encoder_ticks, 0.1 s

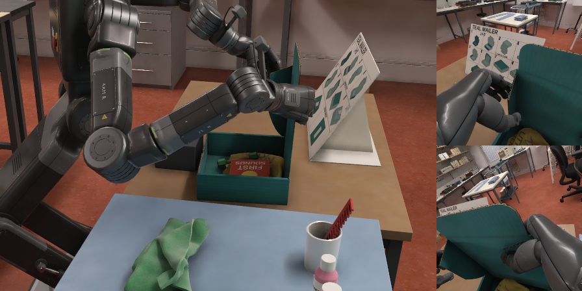R joints -17 46 46 113 91 -63 37, 394 -431 1008, 38 78 -49, 90 -44 0, 5, tips 14 34 123, 18 53 125, 4 54 124, -12 53 121, -29 53 109. L joints 93 -21 -92 87 38 -94 142, 407 -274 1008, 29 -50 -82, -91 -41 -7, 39, tips 15 -21 124, 20 -77 126, 4 -73 125, -13 -73 121, -27 -75 109. Torso joints 284. Base. Camera -211 -1507 1468, 33 84 -43, 94 -35 3
1855,2572,2577,3334,3086,1334,2466,5,14,34,123,18,53,125,4,54,124,-12,53,121,-29,53,109,3102,1813,1002,3039,2477,975,3665,39,15,-21,124,20,-77,126,4,-73,125,-13,-73,121,-27,-75,109,284,0,0,2048

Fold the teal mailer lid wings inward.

1856,2573,2574,3335,3086,1334,2468,0,15,55,116,19,39,119,5,50,122,-12,51,120,-28,52,109,3103,1817,988,3054,2460,1000,3652,23,15,-21,124,21,-67,125,4,-73,125,-12,-73,121,-27,-75,109,284,0,0,2048
